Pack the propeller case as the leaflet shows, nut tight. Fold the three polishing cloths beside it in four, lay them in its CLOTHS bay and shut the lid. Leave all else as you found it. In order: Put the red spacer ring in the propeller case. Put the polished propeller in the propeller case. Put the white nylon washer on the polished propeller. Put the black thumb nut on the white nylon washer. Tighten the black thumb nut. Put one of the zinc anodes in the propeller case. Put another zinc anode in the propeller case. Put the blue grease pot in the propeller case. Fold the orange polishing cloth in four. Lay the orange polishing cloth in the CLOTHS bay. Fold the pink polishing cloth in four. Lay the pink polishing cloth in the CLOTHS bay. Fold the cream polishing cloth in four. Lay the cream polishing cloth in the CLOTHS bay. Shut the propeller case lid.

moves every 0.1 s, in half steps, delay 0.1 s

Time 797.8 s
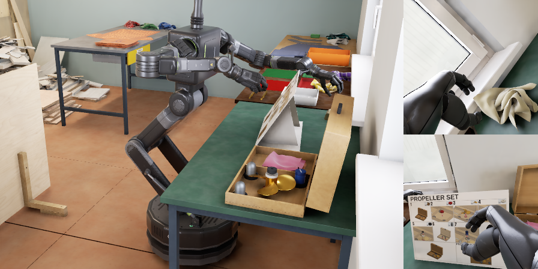C521 R563631728535570562591491459029t515525624i523570626m506569625r490540566l478539560e449598682 L675660817546585475440551562045t515483624i524423625m507423625r490460566l479461560e584637900

L528502489475478486500
L528504489475478486500
L528504489475478486500
L524504490476478488500
L522504491479480489500
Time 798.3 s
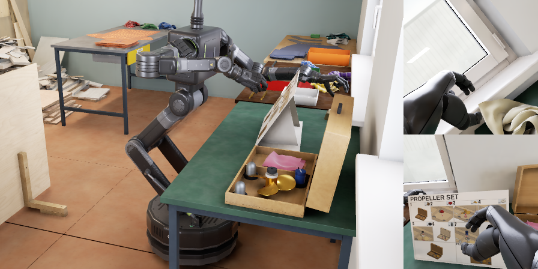C521 R563631728535570562591491459029t515525624i523570626m506569625r490540566l478539560e449598682 L684660814561572467437569535045t515483624i524423625m507423625r490460566l479461560e579654887

L517502495484484491500
L514502497489488494500
hold
hold
hold
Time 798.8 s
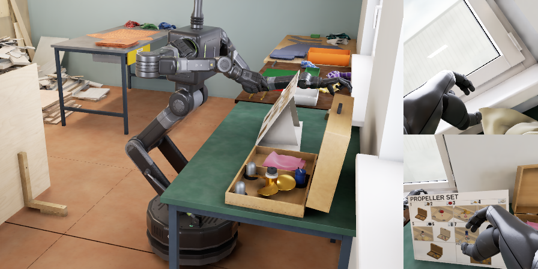C521 R563631728535570562591491459029t515525624i523570626m506569625r490540566l478539560e449598682 L688661813569564466438576518045t515483624i524423625m507423625r490460566l479461560e574663873

hold
hold
L502502499t500498500i500503500m500502500
L507508495t500494500i500502500
L510514494t500498500
L512516493i500501500m500501500
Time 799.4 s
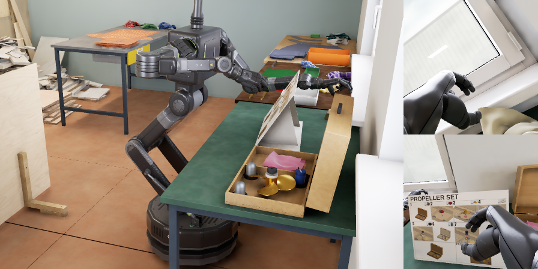C521 R563631728535570562591491459029t515525624i523570626m506569625r490540566l478539560e449598682 L689662812569564466438576518040t515480624i524425625m506425625r490460566l479461560e574663872

L515518494
L515518494
L514518492499498498500
L512514493
L509512496
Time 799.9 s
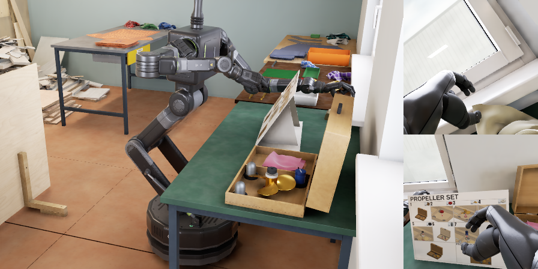C521 R563631728535570562591491459029t515525624i523570626m506569625r490540566l478539560e449598682 L692667810570563466438577517040t515481624i524426625m506426625r490460566l479461560e576662867

L506506500
L503504501
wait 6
L499498503
hold
hold
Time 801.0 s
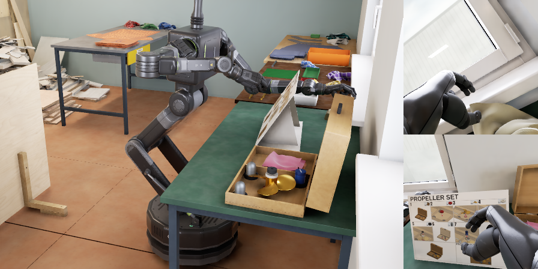C521 R563631728535570562591491459029t515525624i523570626m506569625r490540566l478539560e449598682 L694668809570563466438577517040t515481624i524426625m506426625r490460566l479461560e576662865

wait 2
L501498502
L503498501
L504498500
L504500500
L504500499
L504500499
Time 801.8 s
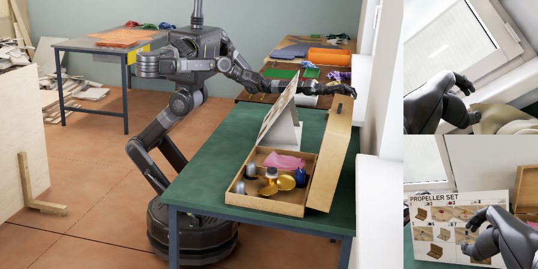C521 R563631728535570562591491459029t515525624i523570626m506569625r490540566l478539560e449598682 L694669809570563466438577517040t515481624i524426625m506426625r490460566l479461560e577662865

L506498500
hold
L504498500498502501500
L504500500
L506498500500500500500
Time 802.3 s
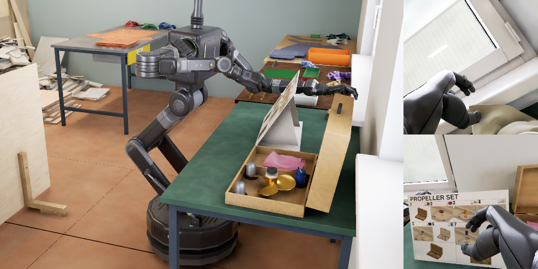C521 R563631728535570562591491459029t515525624i523570626m506569625r490540566l478539560e449598682 L696669809569563466438577517040t515481624i524426625m506426625r490460566l479461560e578661864

L504500500
L504498500
L504500500
L506500500
L499498503
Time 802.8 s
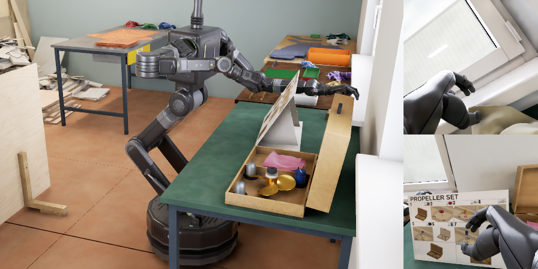C521 R563631728535570562591491459029t515525624i523570626m506569625r490540566l478539560e449598682 L697669808569564466438577517041t515482624i524426625m506426625r490460566l479461560e579659863

Lt500498500
L499498503
hold
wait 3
L502500499
L504500500
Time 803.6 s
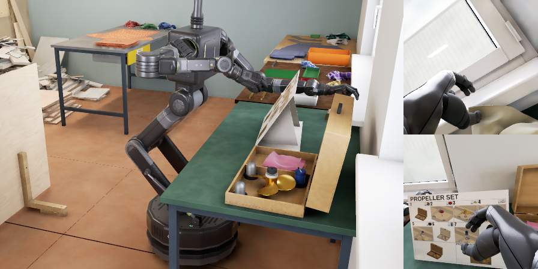C521 R563631728535570562591491459029t515525624i523570626m506569625r490540566l478539560e449598682 L697669808569563466438577517040t515481625i524426625m506426625r490460566l479461560e579660863

L503498501t500498500
hold
hold
L503494501
Lt500497499
L501492502
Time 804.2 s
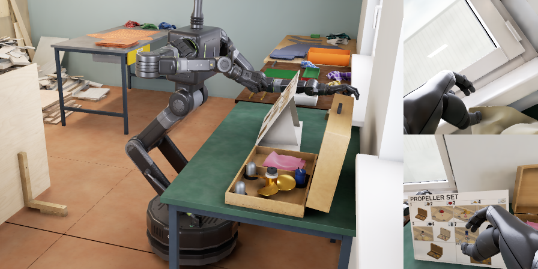C521 R563631728535570562591491459029t515525624i523570626m506569625r490540566l478539560e449598682 L697669808569564466438577517041t515482625i524426625m506426625r490460566l479461560e579659863

L501492502t500495499
L501492502
L503492501
L503492501
L501492502
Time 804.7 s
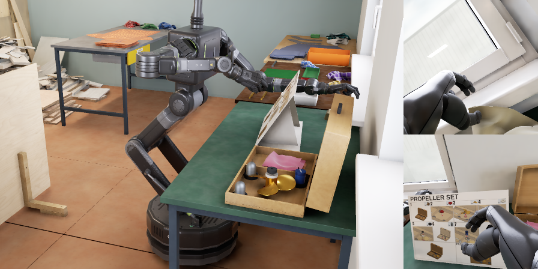C521 R563631728535570562591491459029t515525624i523570626m506569625r490540566l478539560e449598682 L697668808569564466438577517041t515482624i524426625m506426625r490460566l479461560e579659864

L500490500t499495500
hold
L503492501
L503494501t500495500
hold
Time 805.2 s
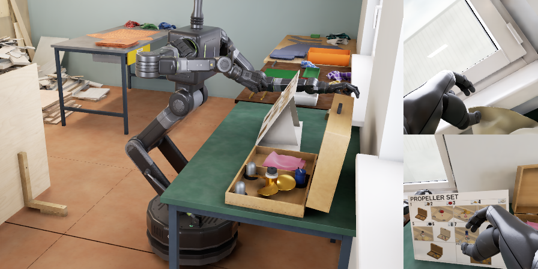C521 R563631728535570562591491459029t515525624i523570626m506569625r490540566l478539560e449598682 L697666808569564466438577517040t514481624i524426625m506426625r490460566l479461560e580659864

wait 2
L497498503t501494499
L493498503
L491504506
L493510505
L496516506t500501500
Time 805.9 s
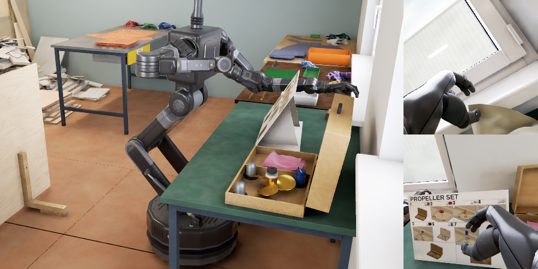C521 R563631728535570562591491459029t515525624i523570626m506569625r490540566l478539560e449598682 L696666809569564466438577517037t515478624i524426625m506426625r490460566l479461560e579660865

L498518507t500504500
L502516506
L505512502
L508506499
L508502499
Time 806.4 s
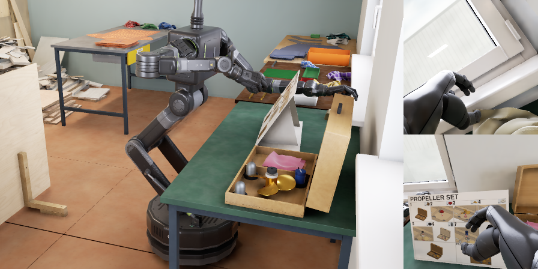C521 R563631728535570562591491459029t515525624i523570626m506569625r490540566l478539560e449598682 L696671810569563466438577517039t515480624i524426625m506426625r490460566l479461560e578660864

hold
L503498501t500500501
L501498502
hold
hold
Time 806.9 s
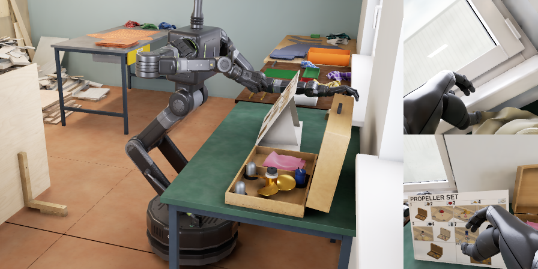C521 R563631728535570562591491459029t515525624i523570626m506569625r490540566l478539560e449598682 L697671809569563466438577517041t515482624i524426625m506426625r490460566l479461560e579659863

L503500501
hold
L503498501
Lt500498499
Lt500497499
L503494501
L500490500
L500488500t499496500
L501490502
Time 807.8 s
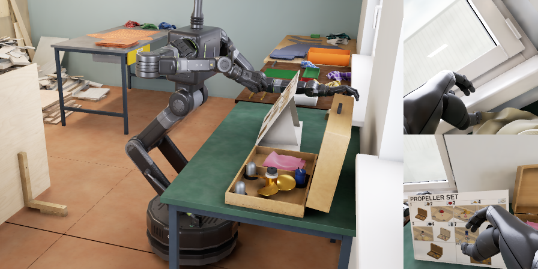C521 R563631728535570562591491459029t515525624i523570626m506569625r490540566l478539560e449598682 L697670809569564466438577517042t515483624i524426625m506426625r490460566l479461560e579659864

L503490501t500496500
L503490501
L501490502t500495499
L501488502
L503490501t500494499
